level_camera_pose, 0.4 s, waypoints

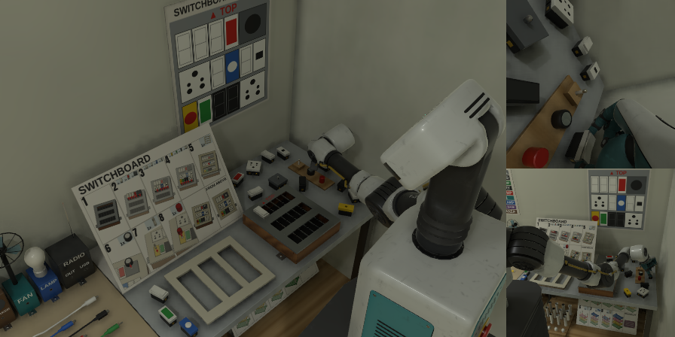R 238 1018 1306, 34 89 30, -66 0 75, 23, tips 15 21 124, 16 74 125, 6 44 69, -10 41 61, -21 40 55. Base. Camera 1051, 0 63 78, 100 0 0
R559754576534589530434500575023t500500500i500500500m500500500r500500500l500500500 B500500500

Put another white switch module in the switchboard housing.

R557740574534589530434500575009t501516497i501482496m500500495r500500497l500501497
